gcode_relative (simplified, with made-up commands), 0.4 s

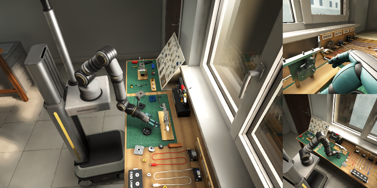R 430 -265 68, 76 10 -64, 23 -97 12, 79, tips 12 -7 104, 20 85 105, 6 85 105. Base. Camera 256 -1003 998, 10 72 -68, 98 -18 -5

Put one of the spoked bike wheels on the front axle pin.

G91 G1 X-24.6 Y-6.4 Z-0.1 A-12.6 B17.9 C20.8 S79.6
